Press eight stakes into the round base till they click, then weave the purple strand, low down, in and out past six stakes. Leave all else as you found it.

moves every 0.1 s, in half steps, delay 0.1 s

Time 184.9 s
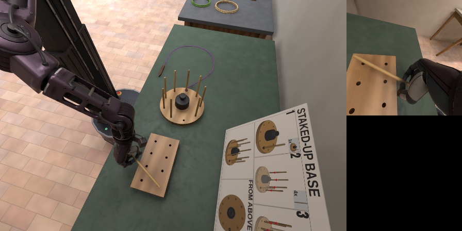C559 R468642289539592504429533438000t515528591i516545591m505536556r492534550l482534545e419551323

R502462501493484510500
R504448502490476513500
R507444503489472515500
R513448506488468517500
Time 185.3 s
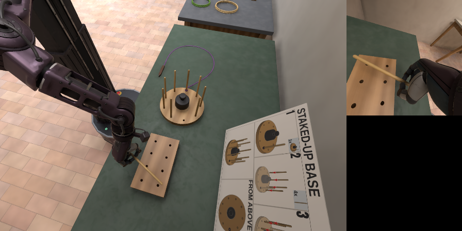C559 R468634289532595504435525428000t515528591i516545591m505536556r492534550l482534545e416548322

R514462504487468518500
R514476504487468518500
R511486505487468518500e513494501
R511486505486466516500
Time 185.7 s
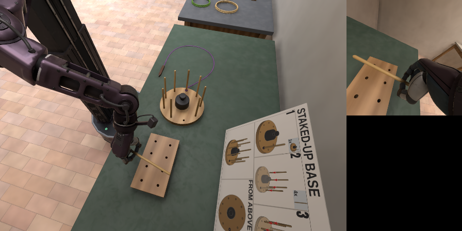C559 R470627290520598502449512415000t515528591i516545591m505536556r492534550l482534545e417546322

R511486505486468516500t501504498i500497499m500501499r500501499
R509486504487468518500
R513486506487468518500
R514484504487468518500
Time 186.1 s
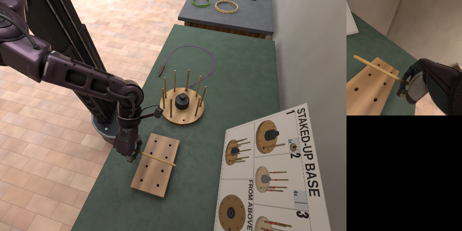C559 R472625290509600496469499405000t515529590i516545592m505537555r492535550l482534545e418546322

R514484504486468516500
R513486506486466516500
R512486508487466518500
R515486507487468518500
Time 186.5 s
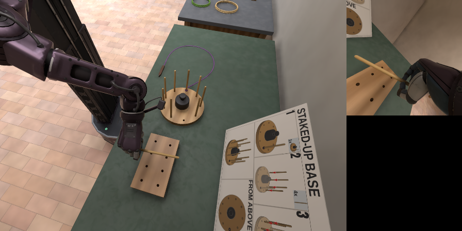C559 R475622290497599487496486401000t515529590i516545592m505537555r492535549l482534545e419545322

R515486507488468517500
R515486507486468516500
R514486508486468518500
R514486508487468518500
